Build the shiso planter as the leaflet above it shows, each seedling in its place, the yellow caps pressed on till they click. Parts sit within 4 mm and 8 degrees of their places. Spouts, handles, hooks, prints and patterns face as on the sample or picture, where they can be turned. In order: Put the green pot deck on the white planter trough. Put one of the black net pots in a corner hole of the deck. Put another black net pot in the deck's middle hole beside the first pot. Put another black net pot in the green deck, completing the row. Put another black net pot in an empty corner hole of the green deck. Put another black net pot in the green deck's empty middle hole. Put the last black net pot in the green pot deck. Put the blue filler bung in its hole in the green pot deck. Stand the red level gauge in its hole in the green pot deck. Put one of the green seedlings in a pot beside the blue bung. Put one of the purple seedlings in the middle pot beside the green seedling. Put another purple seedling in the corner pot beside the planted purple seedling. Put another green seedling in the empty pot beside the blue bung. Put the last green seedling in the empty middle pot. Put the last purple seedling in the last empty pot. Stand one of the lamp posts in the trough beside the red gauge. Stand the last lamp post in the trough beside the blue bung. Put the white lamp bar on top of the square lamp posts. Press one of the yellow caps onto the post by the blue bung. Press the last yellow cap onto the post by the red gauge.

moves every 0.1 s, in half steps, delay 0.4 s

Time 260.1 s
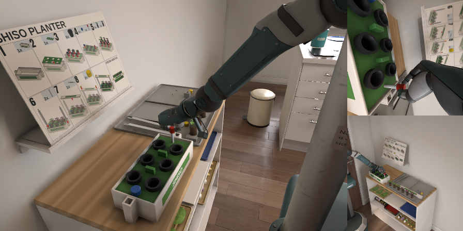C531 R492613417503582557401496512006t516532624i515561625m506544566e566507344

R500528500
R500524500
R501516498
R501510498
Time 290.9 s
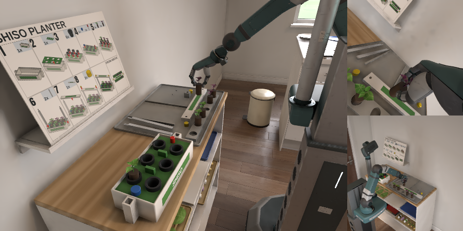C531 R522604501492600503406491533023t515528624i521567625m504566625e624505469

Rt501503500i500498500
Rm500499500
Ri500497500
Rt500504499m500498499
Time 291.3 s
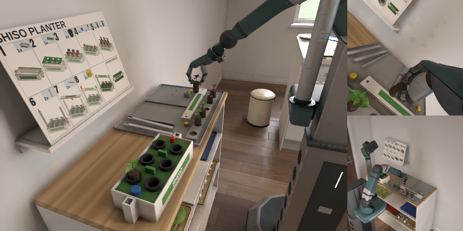C531 R521603501491600503406491533023t516527624i521567625m504565625e623505469

Ri500496499
B496500500
B489500499
B480500498
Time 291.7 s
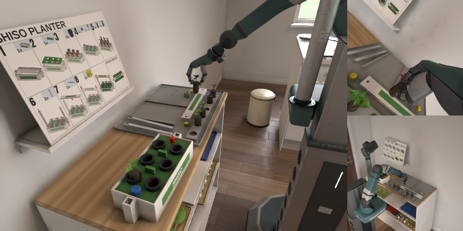C531 R521603501491600503406491533023t516528624i521566626m504565625e623505469

B472500496
B465500495
B458500494
B451500493
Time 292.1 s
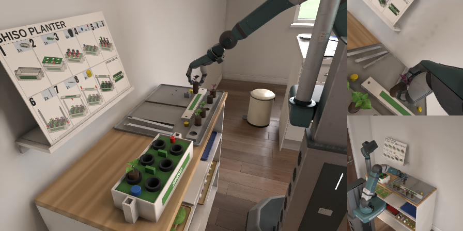C531 R520603499491600503406491533022t516528624i521565625m504564625e623505467

B445500492
B440501492
B437501492
B433501493
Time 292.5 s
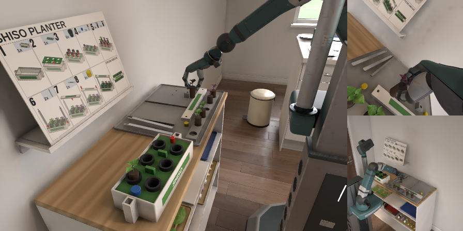C531 R515603485491600503407491535022t516528624i521565625m504564625e617505454

B431500493
B429501492
B429501490
R501498503500500500500 B429501491
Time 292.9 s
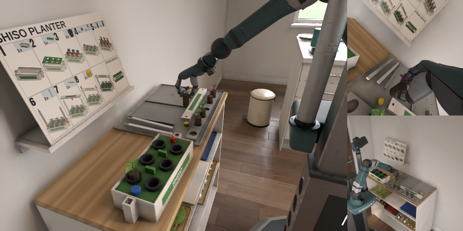C531 R506603465491600503407491537021t516528624i521565625m504564625e608505432

B431500493
B434500493
R500500500 B438501492
B442501491
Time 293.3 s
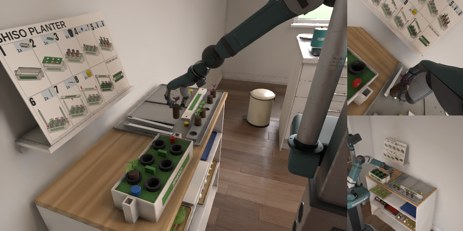C531 R495603440492600503409491539021t516528624i521565625m504564625e597505405

B448500494
B454500496
R502500501 B460500495
B466500495
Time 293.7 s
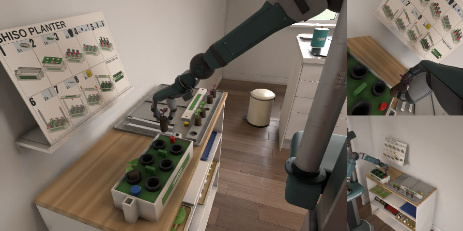C531 R483603416492600504410491542021t516528624i521565625m504564625e582505374

B474500497
B483500497
B491500498
hold
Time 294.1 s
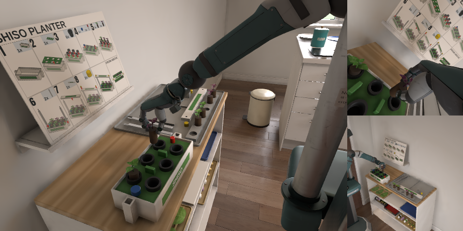C531 R477603402492600504410491543021t516528624i521565625m504564625e576505361

hold
hold
hold
R498500493500498500500
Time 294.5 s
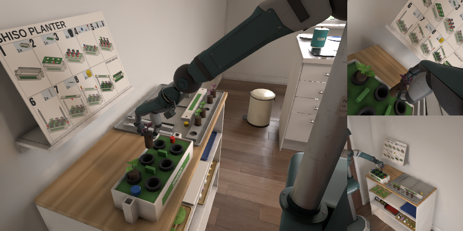C531 R474603398492600504410491544021t516528624i521565625m504564625e572505354

R496502486
R495506477500496500500
R494512470500494500500
R494518475
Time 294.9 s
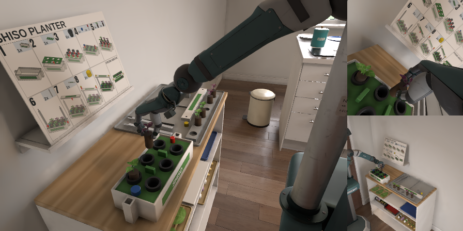C531 R474603398492600504410491543021t516528624i521565625m504564625e572505354

R497522484500498500500
R500516494
R501508498
R500504500500500500500
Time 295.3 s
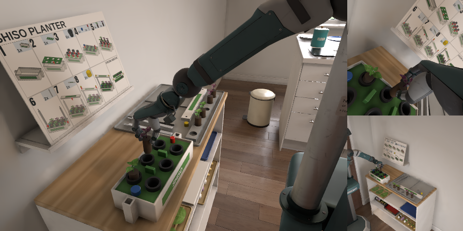C531 R473605392492600504409491540021t516528624i521565625m504564625e572505353

hold
hold
hold
R497506503
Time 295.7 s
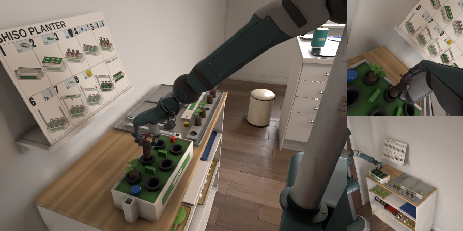C531 R473608391492600503409491540021t516528624i521565625m504564625e570506353

R493512508
R495512507
R499512502
R503520499
R503530499
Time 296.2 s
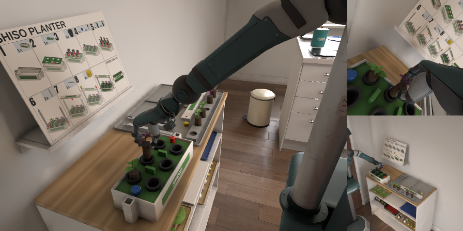C531 R473609391492600504409491540021t516528624i521565625m504564625e570507353

R502536501
R502532501
R503524499
R501514498
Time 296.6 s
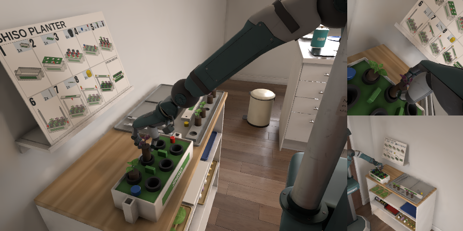C531 R472612392492600504409491540021t516528624i521565625m504564625e568508354

hold
hold
hold
Rt500502500i500499500
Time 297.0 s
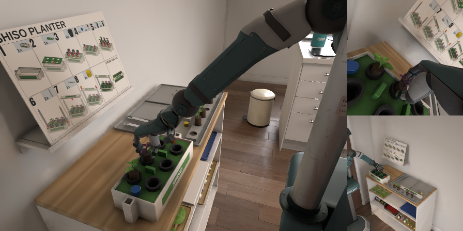C531 R472619392492600504409491540021t516528624i521565625m504564625e565511356

Rt500501500i500499500m500499500
Rt500498500i500502500m500502500
Rt500496500i500504500m500505500
Ri500504500
hold
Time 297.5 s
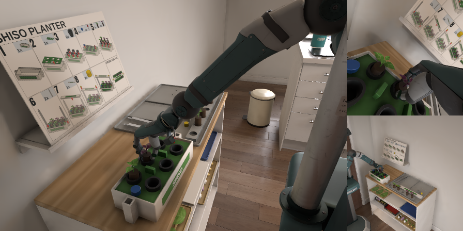C531 R472620392492600504409491540022t515528624i521565625m504564625e564511356

Rm500502500
Rt500499500i500501500
hold
Rm500501501
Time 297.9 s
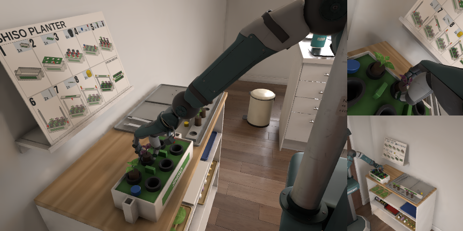C531 R472620392492600504409491540030t515524624i521569625m504569625e564511356

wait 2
R502490501
R502476501t500494500i500505500m500505500
R500456500t500493500i500506500m500506500
R502444501
R518452502500502500500
R536468506500504500500t500499500i500501500
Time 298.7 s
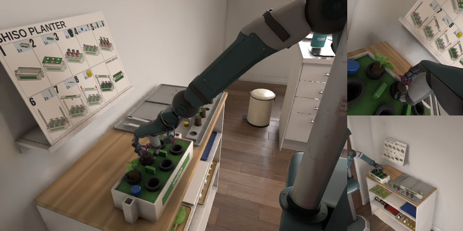C531 R472618392492600504409491540032t515523624i521570625m504571626e565511356

R549490511500506500500
R557508514500508500500
R549520511500506500500
R535524508500504500500
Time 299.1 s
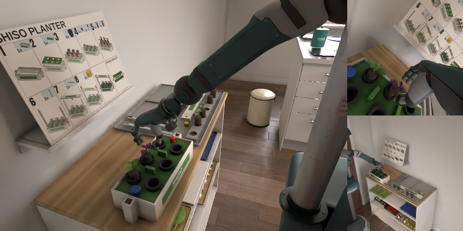C531 R475608393492600504409491541044t515517624i521576625m504576626e570506354

R519520507
R509514503
hold
R502502501
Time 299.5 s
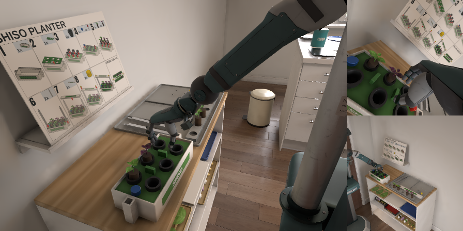C531 R485610395491600504411490545045t515517624i521576625m504576626e576503353

R502502501498500499500
hold
R500500500500500500500
hold
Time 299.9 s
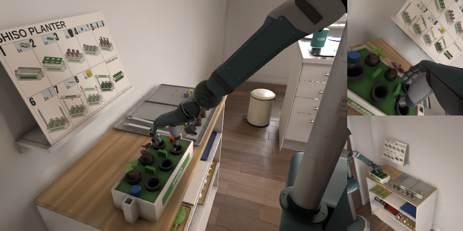C531 R487613396492600504412490546045t515517624i521576625m504576626e576503354

hold
B504500500
B510500501
B517500502
B525500503
B532500504
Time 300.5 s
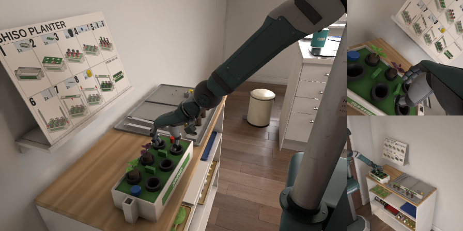C531 R487613396492600504412491546045t515517624i521576625m504576626e576503354

B538500505
B544500505
B550500506
B555500507
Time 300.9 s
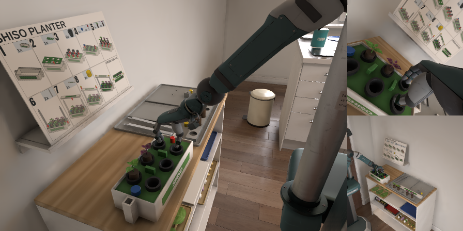C531 R490613401492600504411491546045t515517624i521576625m504576626e579503360

B560501508
B563501508
B567500506
B569500506
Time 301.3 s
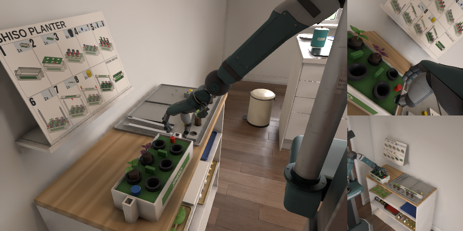C531 R498613416492600504411491544045t515517624i521576625m504576626e587503376

B571501508
B571501509
B572501507
B572500507
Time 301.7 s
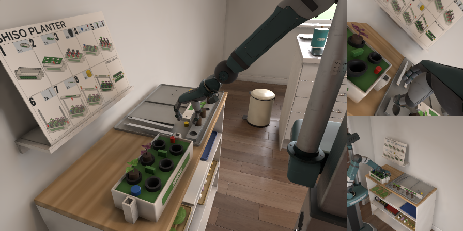C531 R508613438492600504410491542045t515517624i521576625m504576626e598503400

B570500507
B568501508
B565501509
B562500506
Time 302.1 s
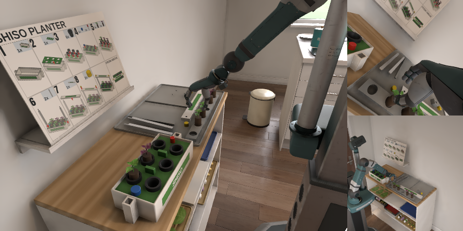C531 R519613463492600504409491540045t515517624i521576625m504576626e611503427

B558500505
B553500506
B548500506
B542500505
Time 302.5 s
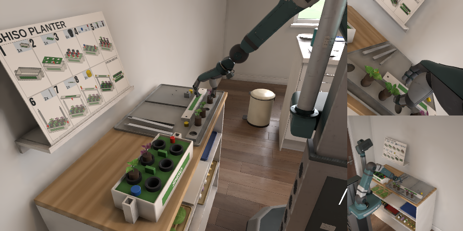C531 R530613487492600503408491538045t515517624i521576625m504576626e622503454

B536500505
B529500504
B523500503
B516500502
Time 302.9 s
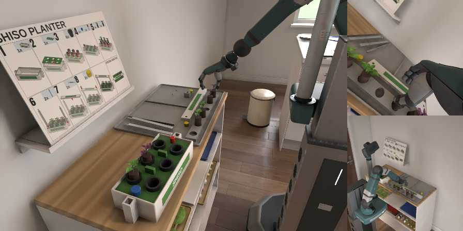C531 R538613508492600503407491536045t515517624i521576625m504576626e630503475

B508500501
hold
hold
hold
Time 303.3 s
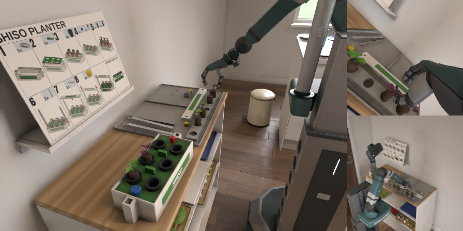C531 R542613519492600503407491535045t515517624i521576625m504576626e635503489

hold
hold
hold
R499504496
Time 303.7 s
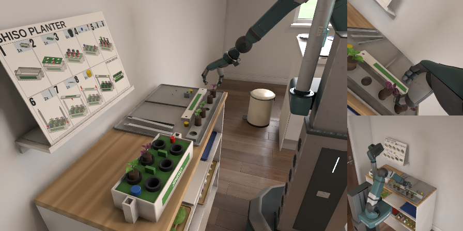C531 R542613520492600503407491535045t515517624i521576625m504576626e635503489

R498508493500498500500
R495510490
R494512487500498500500
R495510490500498500500
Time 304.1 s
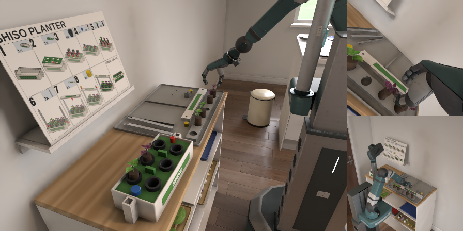C531 R543613520492600503407491535045t515517624i521576625m504576626e635503489

R498506493
hold
hold
hold
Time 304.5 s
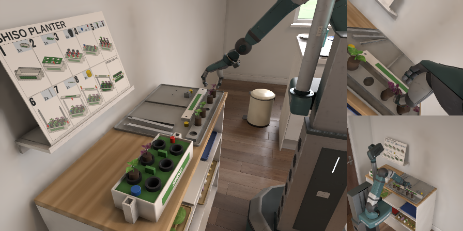C531 R542615518492600503406491534045t515517624i521576625m504576626e634504489

R496508499
R494520498500498500500
R496536499
R499548497
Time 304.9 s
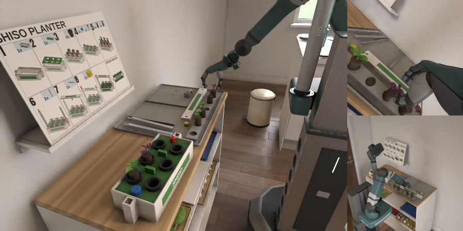C531 R541616517491600503406491533045t515517624i521576625m504576626e633504489

R501546498
R500536500t500506500i500495500m500494500
R500524500
R500516500i500495500
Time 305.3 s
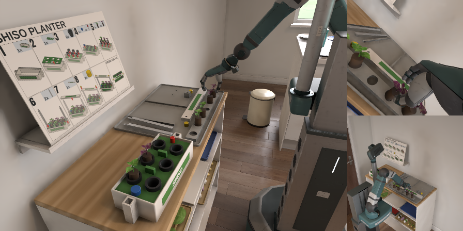C531 R541622517492600503406491533045t515517624i521576625m504577626e630506490

Ri500498500
Rt500505499i500496499m500498499
Rt500501500i500499500
Rt500504499i500497499m500497499
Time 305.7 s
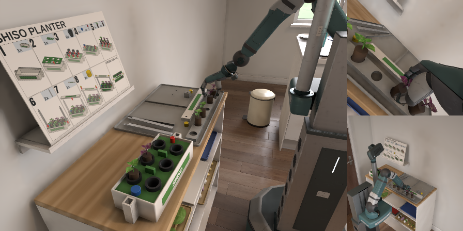C531 R540629517492600503406491533036t515521625i521572625m504571626e626510491

Rt500503500i500497500m500496500
Rt500504500i500496500
Rm500496501
Rt500498500i500497500m500501500
Rt500502500i499500500m500500499
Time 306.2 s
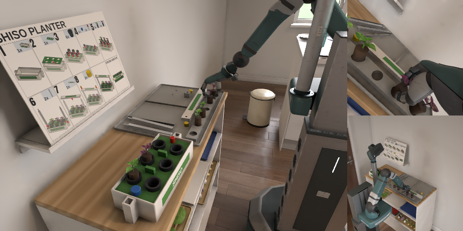C531 R540630517492600503406491533027t515526624i521568625m504568625e625511492

Rt500505499i500499500m500499499
hold
Rt500504499
Rm500498500
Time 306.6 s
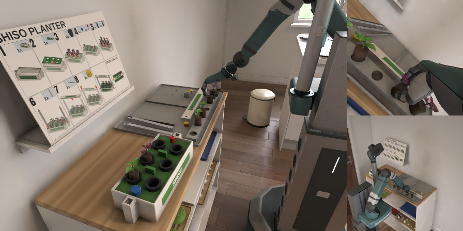C531 R540630517492600503406491533026t515525624i521566625m504567625e625511492

Ri500498500
hold
hold
R500492500
R500480500
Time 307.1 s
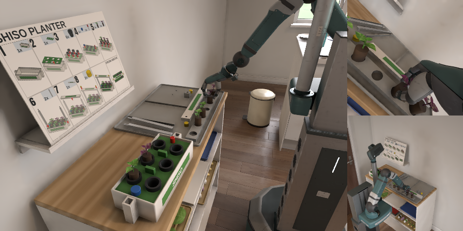C531 R540630517492600503406491533024t515528624i521566625m504567625e625511492

R500460500i500497499m500497499
R497444501
R484432503t500504499
R473430505
R466442507500498500500m501499500
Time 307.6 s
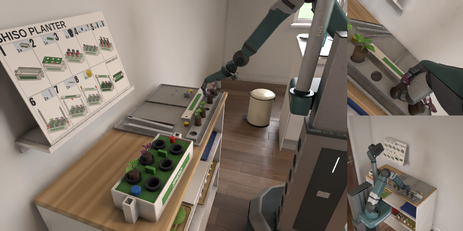C531 R540628517491600503406491533023t515528624i521566626m504566625e626510491

R462454506
R464470504
R471480505m500498499
R482486504
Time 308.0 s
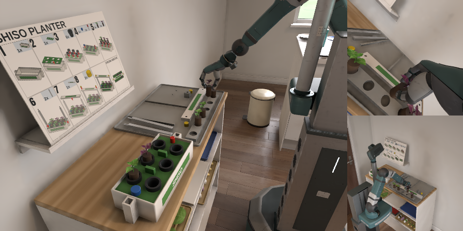C531 R536612518491600503406491532022t515528624i521565625m504565625e632505489

R489492502
R496496501
R498498499
R500500500
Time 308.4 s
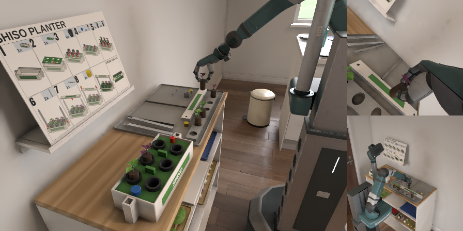C531 R529606519492600503406491532022t515528624i521565625m504565625e631506489

hold
hold
hold
B498500500
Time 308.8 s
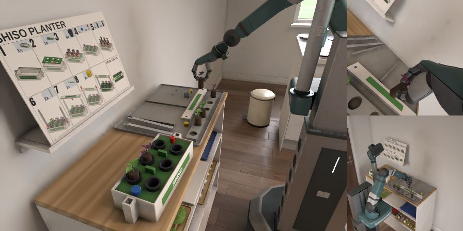C531 R528606519491600503406491532022t515528624i521565625m504565625e630506489

B493500499
B484500498
B475500497
B468500496
B461500495
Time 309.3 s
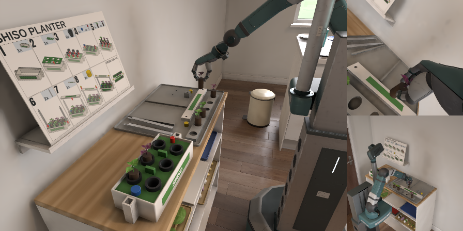C531 R528606518491600503406491532022t515528624i521565625m504565625e630506489

B454500494
B447500493
B442500493
B437501492
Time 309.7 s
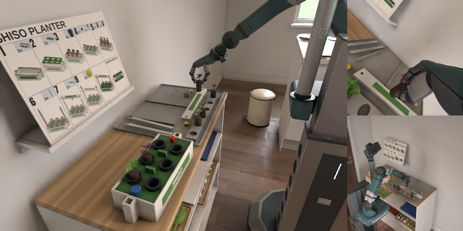C531 R524606507491600503406491532021t515528624i521565625m504565625e625506476

B434501492
B432501493
B430500494
B429500493
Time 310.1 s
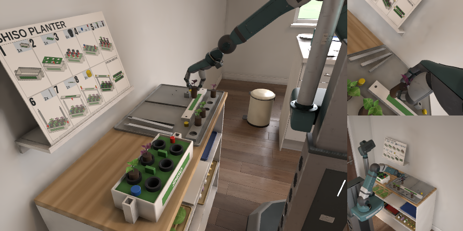C531 R516606487491600503407491535021t515528624i521565625m504565625e617506454

B430501491
B431501490
B433501493
B437500494
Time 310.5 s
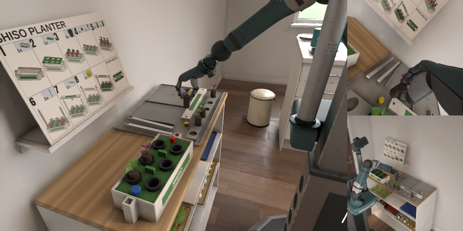C531 R506606465491600503407491536021t515528624i521565625m504565625e608506434

B441500494
B447500494
B453500494
B459500495
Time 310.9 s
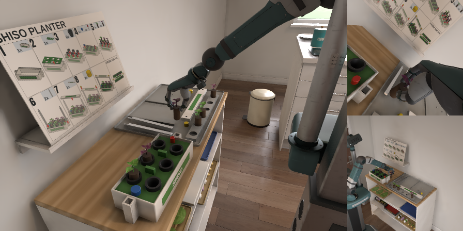C531 R495606442492600503408491539021t515528624i521565625m504565625e597506407

B466500495
B474500496
B483500498
B491500499
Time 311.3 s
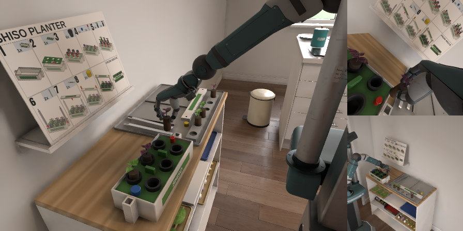C531 R487606424492600504409491540021t515528624i521565625m504565625e587506387

hold
hold
hold
hold
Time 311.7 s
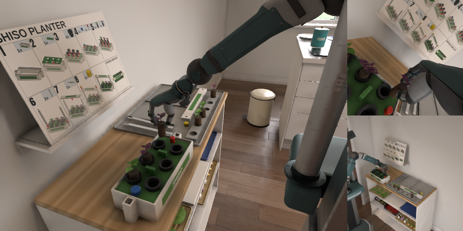C531 R483606416492600504409491541021t515528624i521565625m504565625e582506376

hold
hold
hold
R495496490500498500500
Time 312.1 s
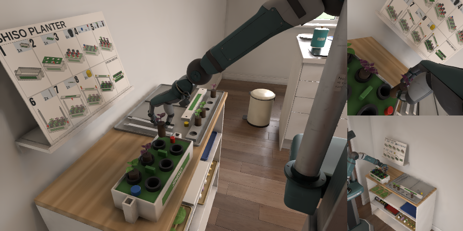C531 R483606416492600503409491541021t515528624i521565625m504565625e582506376

R491496482500496500500
R489504477500496500500
R489512477500496500500
R493514485500496500500
R498514493
